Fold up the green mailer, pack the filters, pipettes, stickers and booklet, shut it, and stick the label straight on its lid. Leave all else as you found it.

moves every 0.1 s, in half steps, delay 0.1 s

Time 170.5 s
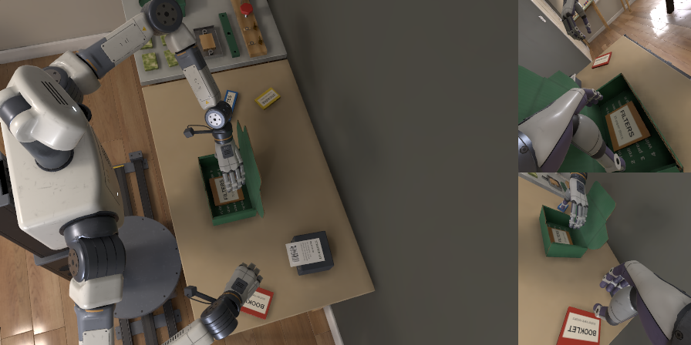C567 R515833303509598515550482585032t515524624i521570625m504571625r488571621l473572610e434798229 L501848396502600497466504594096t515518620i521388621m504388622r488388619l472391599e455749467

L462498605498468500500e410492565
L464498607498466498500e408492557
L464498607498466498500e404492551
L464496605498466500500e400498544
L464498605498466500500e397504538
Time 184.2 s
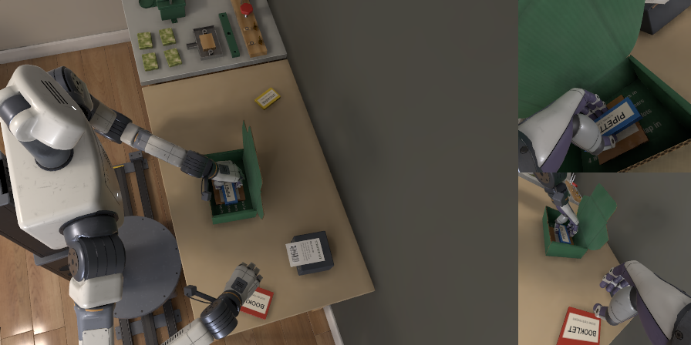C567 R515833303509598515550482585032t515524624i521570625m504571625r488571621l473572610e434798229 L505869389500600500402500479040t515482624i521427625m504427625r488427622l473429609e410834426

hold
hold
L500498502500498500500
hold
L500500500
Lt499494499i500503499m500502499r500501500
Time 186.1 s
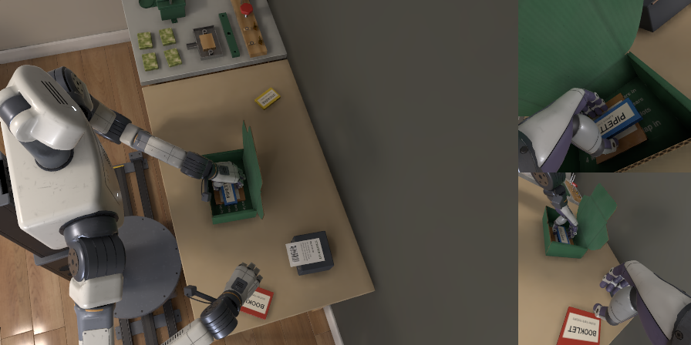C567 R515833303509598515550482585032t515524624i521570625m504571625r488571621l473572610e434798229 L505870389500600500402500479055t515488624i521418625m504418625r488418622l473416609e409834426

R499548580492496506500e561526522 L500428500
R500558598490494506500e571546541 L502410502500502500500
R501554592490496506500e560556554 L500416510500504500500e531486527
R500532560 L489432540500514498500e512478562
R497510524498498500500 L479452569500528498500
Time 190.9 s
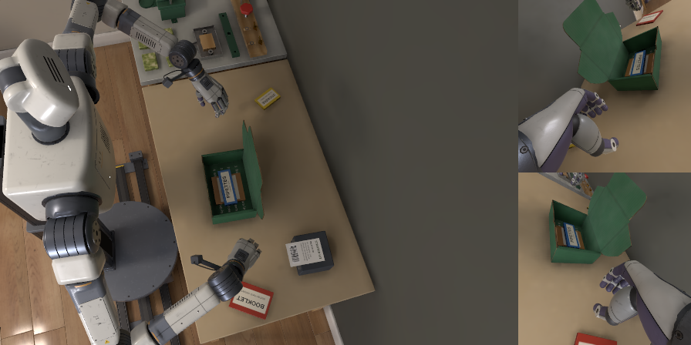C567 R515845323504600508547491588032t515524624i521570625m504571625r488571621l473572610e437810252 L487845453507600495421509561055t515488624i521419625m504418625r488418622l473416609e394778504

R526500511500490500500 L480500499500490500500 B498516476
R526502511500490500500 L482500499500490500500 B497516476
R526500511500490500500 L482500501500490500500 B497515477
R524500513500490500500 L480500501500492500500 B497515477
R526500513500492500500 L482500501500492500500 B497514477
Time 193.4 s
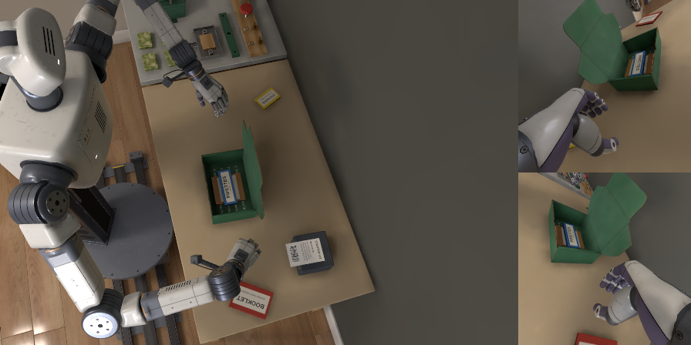C567 R515845323504600508547491588032t515524624i521570625m504571625r488571621l473572610e426812277 L487845453507600495422509561055t515488624i521419625m504418625r488418622l473416609e416763527

L547512530502504502500t500509500i500491500m500491500r499491500l500495500e512522496
L563514538502506502500e508542492
L572518545502506504500l500497499e513560486
L580518549504506502500l500497499
L584520549504508502500
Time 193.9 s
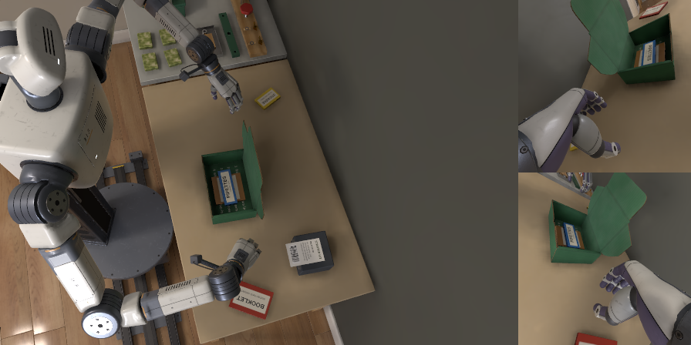C567 R515845323504600508547491588032t515524624i521570625m504571625r488571621l473572610e426812277 L501849462505600496424506564072t515497624i521410625m504410625r487409622l473411609e419771525

L584520549502508502500
L586520551502508502500
L584520551504508502500
L584520551504508502500
L584520551504508502500
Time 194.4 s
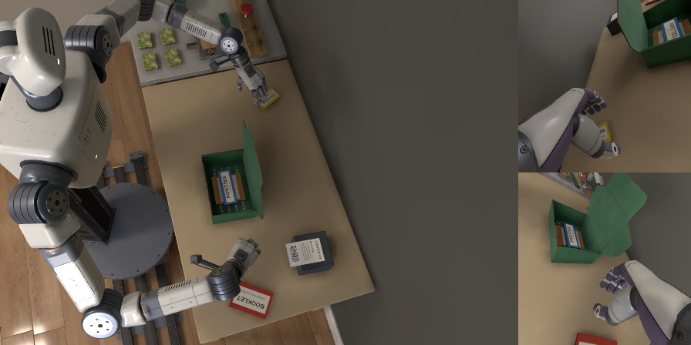C567 R515845323504600508548491588032t515524624i521570625m504571625r488571621l473572610e426812277 L524854475502600498429503570072t515497624i521410625m504410625r487409622l473408608e429789517

L586520553504508502500
L578520547504506502500
L547512528
hold
hold
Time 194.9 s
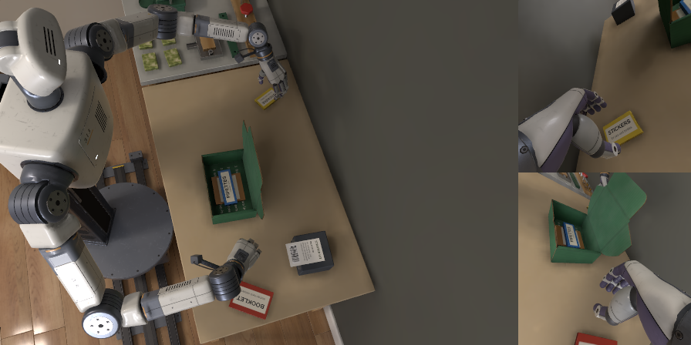C567 R515846323504600508548491588032t515524624i521570625m504571625r488571621l473572610e426812277 L541858484499600499432500574072t515497624i521410625m504410625r487409622l473408608e447797504

hold
hold
hold
L500530500500502500500
L498556500
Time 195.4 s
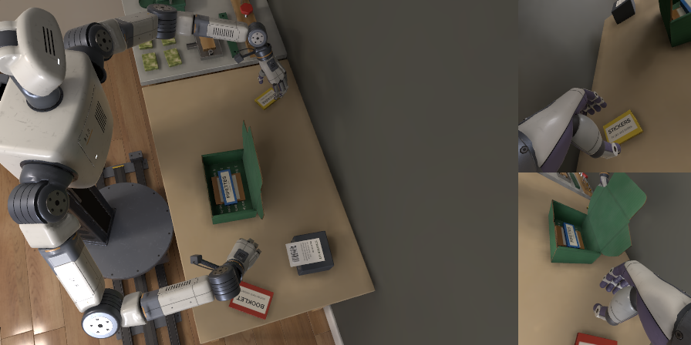C567 R515845323504600508548491588032t515524624i521570625m504571625r488571621l473572610e426812277 L541859485500600500432500574072t515497624i521410625m504410625r487409622l473408608e447797505

L498562500
L500550500
L500540500
L500530500
L500518500
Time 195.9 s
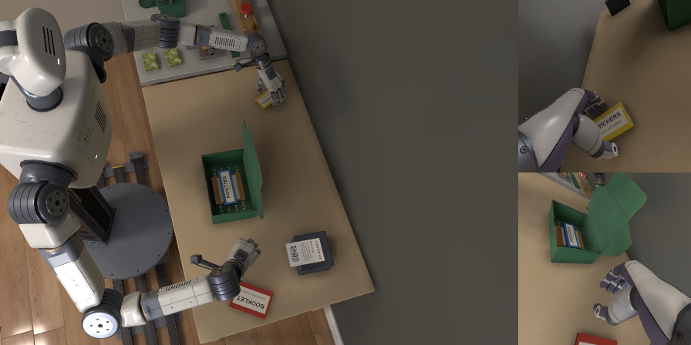C567 R515845323504600508547491588032t515524624i521570625m504571625r488571621l473572610e426812277 L541872485500600500433500574072t515497624i521410625m504410625r487409622l473408608e449802499

hold
hold
hold
Lt500488500i500512500m500512500r500511500l500512501
hold
Lt500488500i500511500m500512500r500511500l500512500
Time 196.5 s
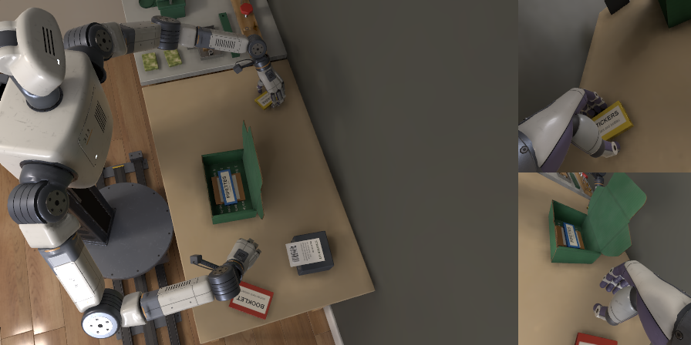C567 R515845323504600508548491588032t515524624i521570625m504571625r488571621l473572610e426812277 L541874485500600500433500574060t515491625i521416626m504416625r487415622l473415610e449803498

Lt500502500m500505500l500504500
Lt500498500i500501500m500499500r500505500
Lt500491499i500502499m500499499r501501500
Lt500486499i500503500m500500499r501501500
Li500504500m500502500
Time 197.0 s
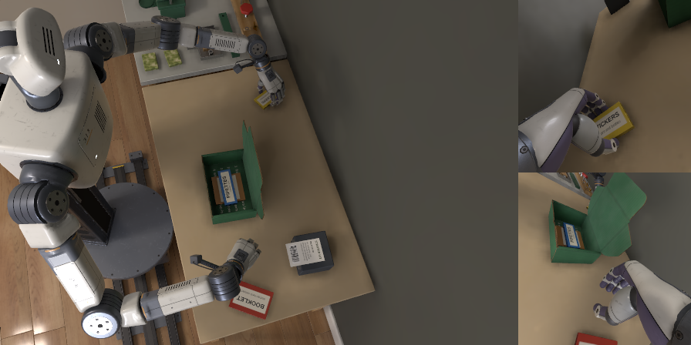C567 R515845323504600508547491588032t515524624i521570625m504571625r488571621l473572610e426812277 L541874485500600500433500574053t515488624i521421625m504420625r487421622l473422609e449803498

Lt500488499i500507500m500505500r500502499l500503500
Li500508499
hold
Lr500501500
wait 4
L500486500
L500462500
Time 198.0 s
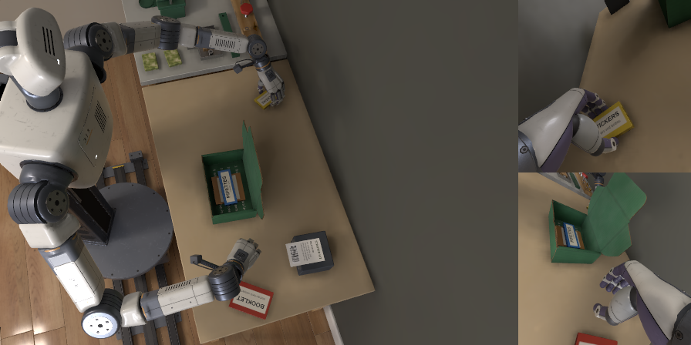C567 R515845323504600508548491588032t515524624i521570625m504571625r488571621l473572610e426812277 L541874485500600500433500574051t516487624i521421626m504421625r487421622l473425609e449803498

L500434500
L500412500
L500420500
L500458500
L500490500
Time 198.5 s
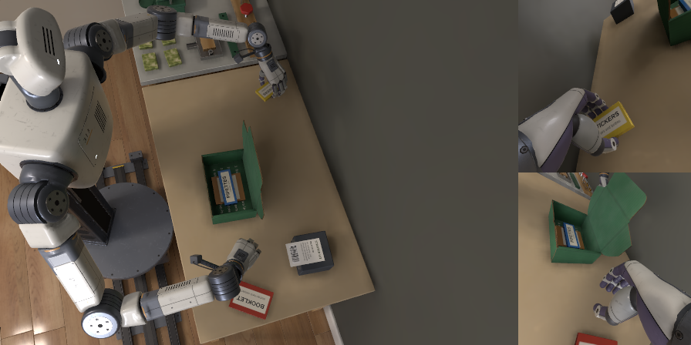C567 R514845323504600508547491588032t515524624i521570625m504571625r488571621l473572610e426812277 L541857485500600500433500574051t516487624i521421626m504421625r487421622l473425609e447797505

hold
hold
R513516462498494500500t500493500i500507500m500506500r500507500l500507500 L485476477500504500500e487484518
R527534425496488502500t500481500i500518500m500517500r500517500l500518499 L468454451500506500500
R535540405494486502500t500471500i500529500m501523501r500528500l499523496 L448458432500510500500
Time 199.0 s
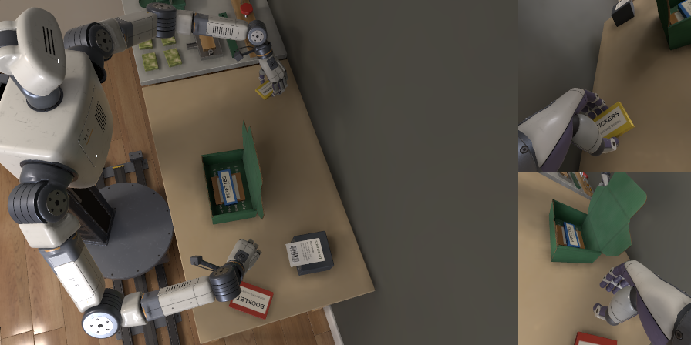C567 R515847321504600507546492588035t515522624i521572625m504572625r488572621l473574610e427811277 L540854483500600500433500575051t516487624i521421626m504421625r487421622l473425609e446796506

R535542405494486502500t500472499i500525500m501526500r500524501l500520494 L435480426500512500500t499488498
R535542407494486502500m500520500r500516500l500513495 L420494431500514500500
R531538417494486502500t500492498i500507498r500508499 L412498441500514502500
R518522447r500505499l499504498 L408498447498514502500
R505508480 L406498449498512500500
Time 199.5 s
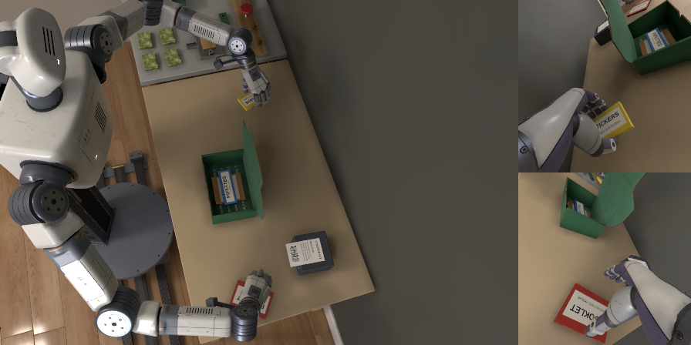C567 R524857296501600503535497594096t515489623i521603625m504605626r487604622l472602604e439805278 L522849466500600501442500581051t515487624i521421625m504421625r487421622l473425609e434790515

R498502498498500500500i500501500 L404500448498512500500
L406500449500514500500
R500500500 L416500437500516502500
L433500421500516502500
L461500407498516502500
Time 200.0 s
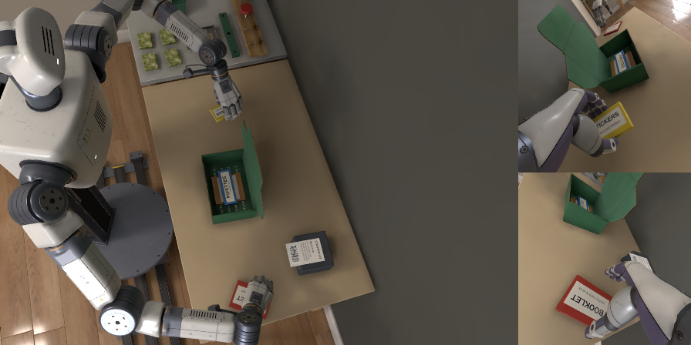C567 R525858294501600502533498594096t515488623i521606624m504606626r487607622l472604602e440804278 L497848452500600501452500588051t515487624i521421625m504421625r487421622l473425609e424781521

L488500399498516500500
L510500394500514500500
L524500395500514500500
L532500395500514500500
L532500397500514500500
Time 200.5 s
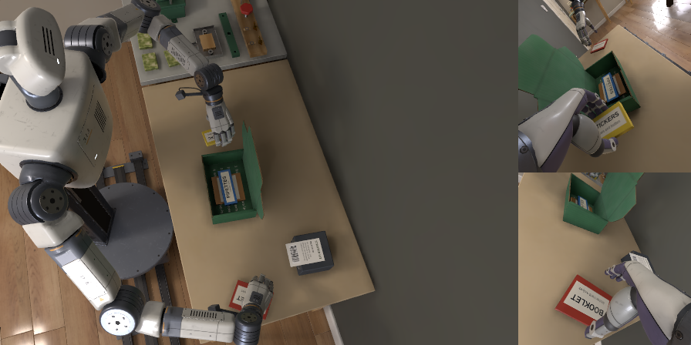C567 R525858294501600502533498594096t515488623i521606624m504606626r487607622l472604602e440804278 L494849426500600500465500594051t515487624i521421625m504421625r487421622l473425609e433799509

L532500395500512500500
L532500395500512500500t501488499i499506499m501504499
L530504399500512500500
L528514403498512500500
L520536433498508500500
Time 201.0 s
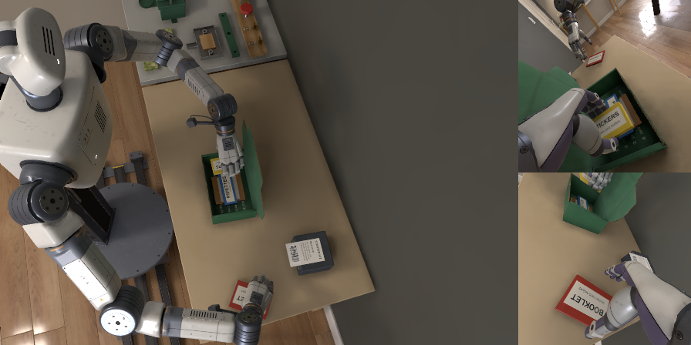C567 R525858294501600502533498594096t515488623i521606624m504606626r487607621l472604602e440804278 L502849399499600500476499597051t515487624i521421625m504421625r487421622l473425609e450812487

L511558462500504498500
L502564488500502498500
L500558498
L500546502
L500530500
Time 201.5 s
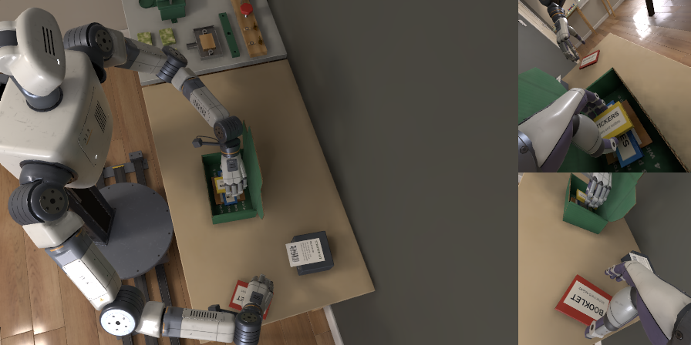C567 R525858294501600502533498594096t515488623i521606624m504606626r487607622l472604602e440804278 L505862389500600500481500598051t515487624i521421625m504421625r487421622l473425609e453817477

L500514500
hold
hold
hold
L500500500
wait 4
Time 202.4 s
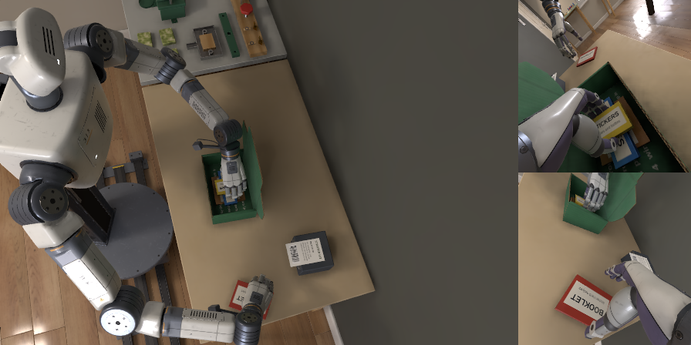C567 R525858294501600502534498594096t515488623i521606624m504606626r487607621l472604602e440804278 L505866389500600500480500598052t515488624i521421625m504421625r487421622l473425609e451818476

hold
Lt500494500i500503500m500502500r500501500
Lt500499500i500501500m500501500r500501500
Lt500502500i500498500m500498500r500498500l500498500
Lt500504500i500496500m500496500r500495500l500495500
Lt500506500i500492500m500492500r500492500l500488500
Lt500504500i500494500m500494500l500491500
Ll500495500
Ll500498500
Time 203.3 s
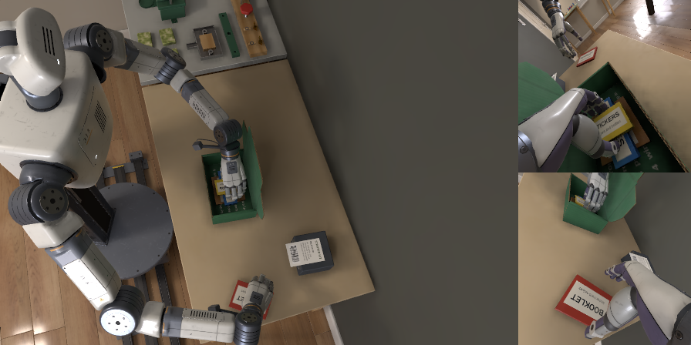C567 R525858294501600502534498594096t515488623i521606624m504606626r487607622l472604602e440804278 L505866389500600500480500598066t515494624i521413625m504413625r487413622l473413610e451818476

Lt500499500l500497500
hold
hold
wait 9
L500494500
L500466500
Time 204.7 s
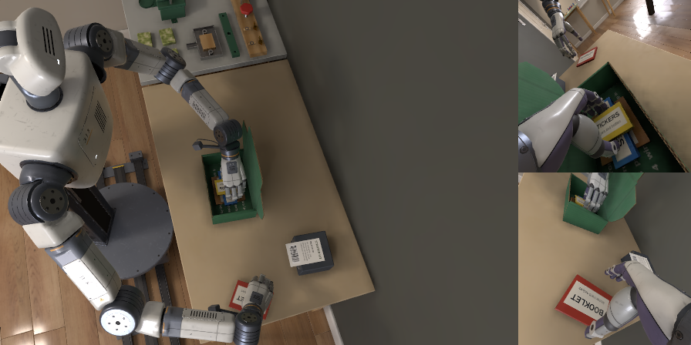C567 R525858294501600502534498594096t515488623i521606624m504606626r487607622l472604602e440804278 L505866389500600500480500598065t515493624i521413625m504413625r487413622l473412610e451818476

L500434502
L498418508500498500500
L493422522500494500500
L486446552498484500500
L479470581496474498500
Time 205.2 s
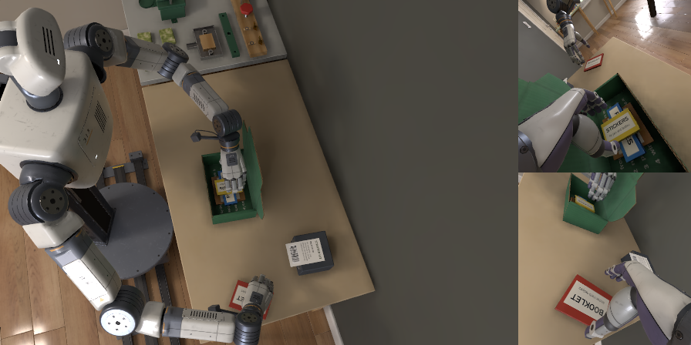C567 R525858294501600502534498594096t515488623i521606624m504606626r487607622l472604602e440804278 L504851391500600500478500598065t515493624i521413625m504413625r487413622l473412610e454815480

L472488597496470498500
L470494599496470498500
L472498599498470500500
L472498599498470500500
L472498597498470498500
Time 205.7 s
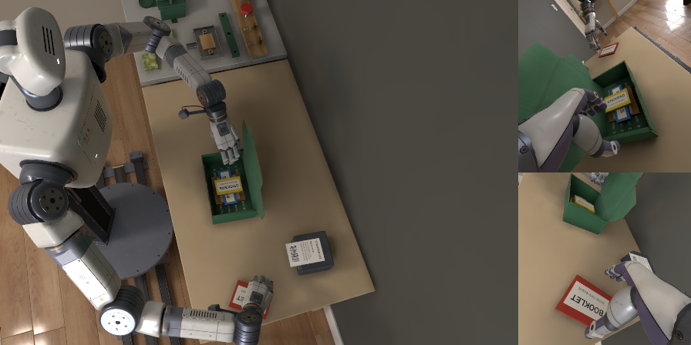C567 R525858294501600502533498594096t515488623i521606624m504606626r487607621l472604602e440804278 L498846415502600497454504589065t515493624i521413625m504413625r487413622l473412610e437807502

L472498599496468498500
L472498599496468498500e426414565
L474498597498470498500
L479498577498476500500
L484498557500482500500e483412533
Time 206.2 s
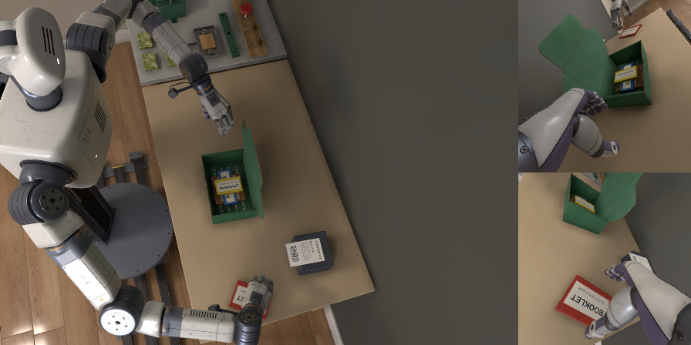C567 R525858294501600502534498594096t515488623i521606624m504606626r487607621l472604602e440804278 L491846440506600495431508572065t515493624i521413625m504413625r487413622l473412610e418786520

L486500546500486500500
L488500546500486500500
L491500532498490500500
hold
hold
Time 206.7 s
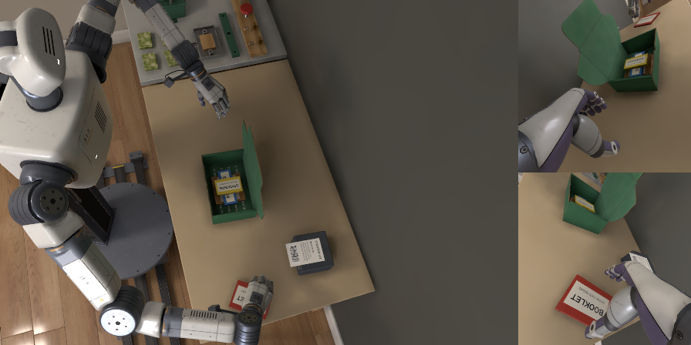C567 R525858294501600502534498594096t515488623i521606624m504606626r487607622l472604602e440805278 L488845453507600494422509563065t515493624i521413625m504413625r487413622l473412610e416766526

hold
hold
hold
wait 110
R502528500
R502556500
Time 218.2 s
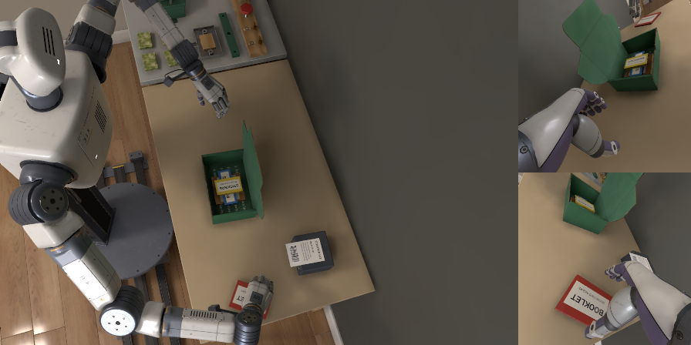C567 R525858294501600502534498594096t515488623i521606624m504606626r487607622l472604602e440805278 L488845453507600494422509562065t515493624i521413625m504413625r487413622l473412610e416766526

R500562502
R500550502
R500540500
R500532500
R500518500
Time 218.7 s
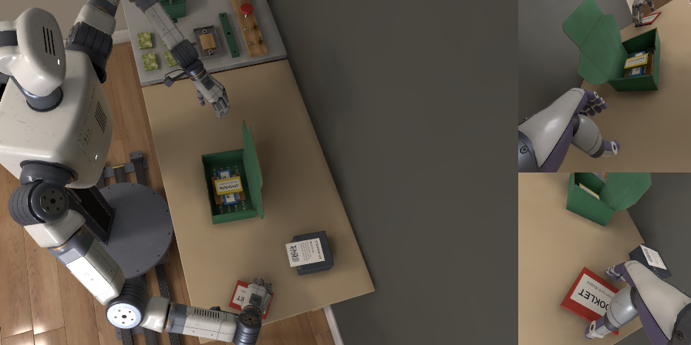C567 R525872294501600502534498594096t515488623i521606624m504606626r487607621l472604602e442807283 L488845453507600494422509562065t515493624i521413625m504413625r487413622l473412610e416766526

hold
hold
R500500500
hold
hold
R500500500500498500500
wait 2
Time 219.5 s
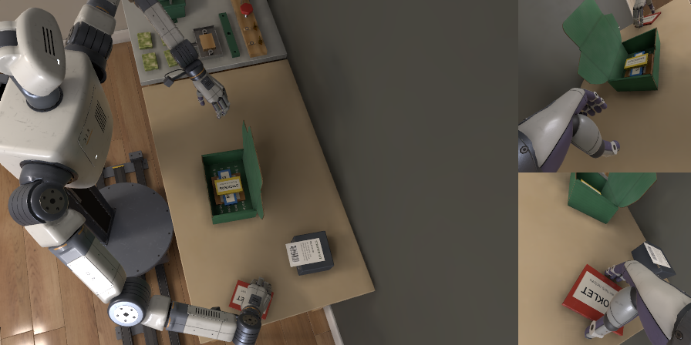C567 R525874294501600502533498594096t515488623i521606624m504606626r487607621l472604602e443807284 L488845453507600494422509562065t515493624i521413625m504413625r487413622l473412610e416766526

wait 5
Rt500511502i500491501m500491500r500490500l501493504
Ri500488501m500488500r500488500l501491505
Rt500510501i500488500m500489499r500488500l501491504
Rt500501500i500501500m500496499r500495500l500496502
Rt500507501i500499501m500502500r500499500
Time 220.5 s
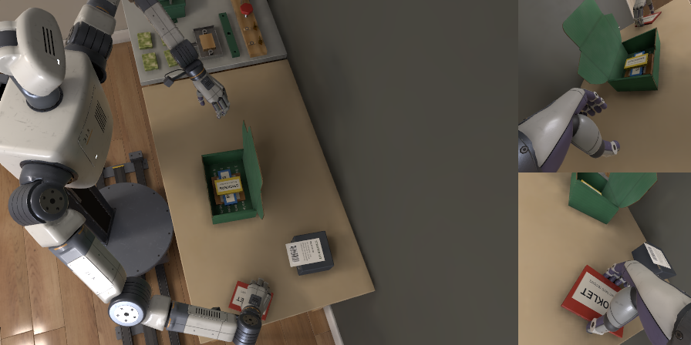C567 R525874294501600502533498594086t515495624i521596625m504596625r487595621l473593608e443807284 L488845453507600494422509562065t515493624i521413625m504413625r487413622l473412610e416766526

Rt499512502i500496501m500501500
Rt499516502i500493501m500499500
Rm500497500r500498500
Ri500492501m500496500l500499500
Rt500513501
hold
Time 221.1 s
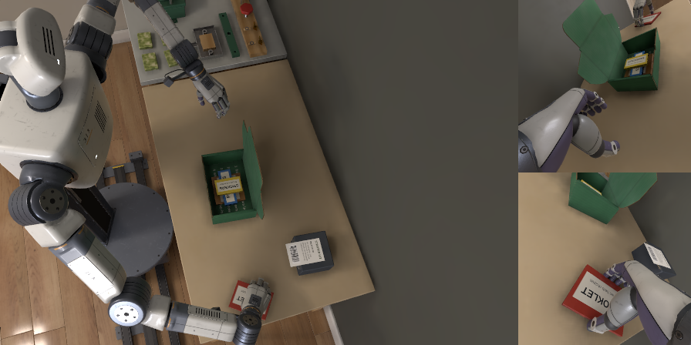C567 R525874294501600502533498594086t515497624i521597625m504598625r487596621l473594607e443807284 L488845453507600494422509562065t515493624i521413625m504413625r487413622l473412610e416766526

hold
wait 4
R500490500
R500466500
R500440500
R500414500
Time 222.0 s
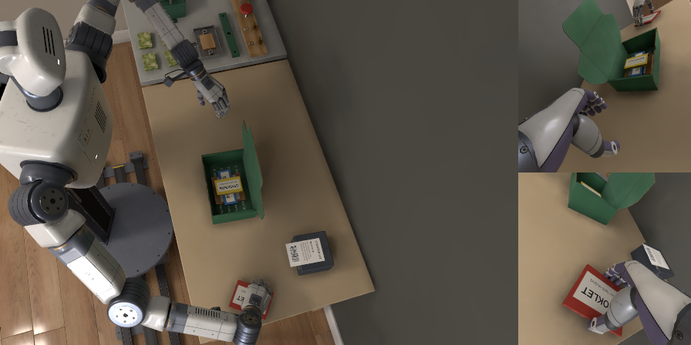C567 R525871294501600502533498594086t515497624i521597625m504598625r487596621l473593607e442807283 L488845453507600494422509562065t515493624i521413625m504413625r487413622l473412610e416766526

R500416500
R500450500
L500500502
hold
L500500500
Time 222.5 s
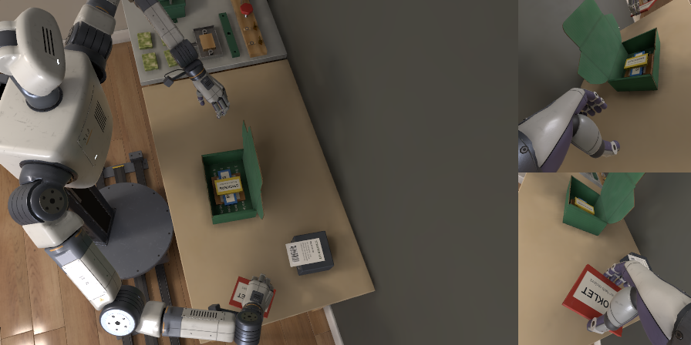C567 R525856294501600502533498594086t515497624i521597625m504598625r487596621l473593607e440804278 L488845453507600494422509562065t515493624i521413625m504413625r487413622l473412610e416765526

R502498500i499493501r501497501 L502500500t500496500i500504500m500504500r500503500l499500500
R517480515500498500500 L520498499490490504500i500502500m500501500r500504500l499503500
R539458533500496500500 L544496498476476507500t500497500i500502500m500502500r500502500l499500500
R562460552500492500500m501496501r500499500 L558496496468468509500t500497500i500502500r500502500l499500499
R578480565500490500500 L562496498466466509500t500499500m500502500l499496499
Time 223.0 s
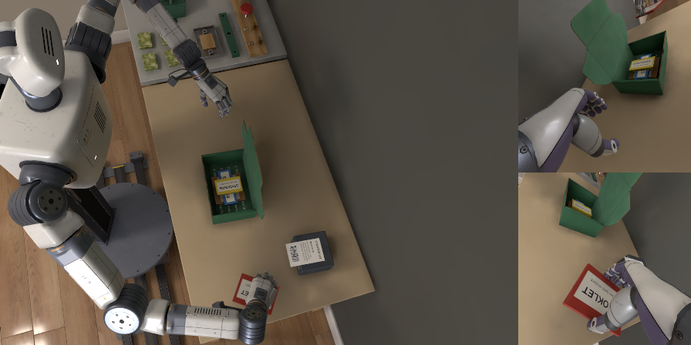C567 R529852297501600502531498595086t515497624i521597625m504598625r488594622l473593607e444803280 L492845452505599487417511555060t515490624i521416625m504415625r487416622l473417611e416769526

R581494571500490500500 L560496498466468509500t500496500i500502500l499499498
R581496571500490500500 L558496496466468509500t499500500m500502500l500502499
R565494572498488500500 L556496496468468509500t500501500l500498499
R547492580498484500500 L556498496468468511500l500498499
R514496563500486500500 L548498498472472509500t500501500
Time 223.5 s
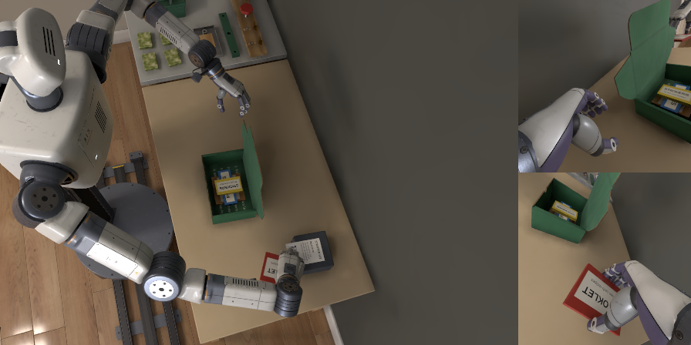C567 R549849315500600502522498598086t515497624i521597625m504598626r488593622l473593607e468790300 L508843450504591459404515524055t515488624i521418625m504418625r487417622l473417610e416785521

R481498533500490500500 L536498497480480505500
R456502508500494500500 L526498497486484503500
R450500502500494498500 L522496495488486502500
R446500504500494500500e448546454 L526498497486484503500
R428500507500492500500e436548446 L538500499478478507500
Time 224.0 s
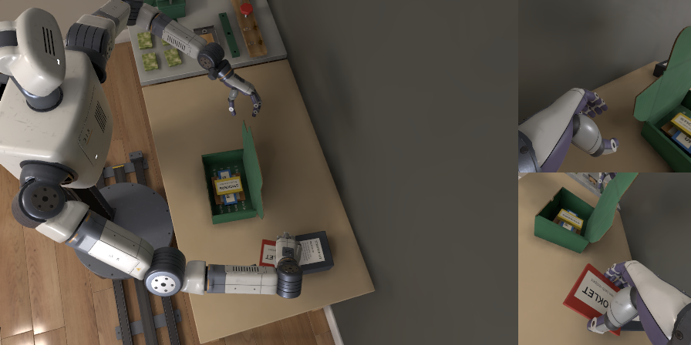C567 R544848324501600501513499599086t515497624i521597625m504598626r488593622l473593607e465795300 L517843448508582443401512503056t515489624i521418625m504418625r487417622l473415609e417795516

R404500510500490502500 L552500498470470509500
R393500514502488502500 L554498494468468509500
R395498524502488500500 L552496492470470509500
R410500551502488500500 L534498495480480505500
R429500575500488500500
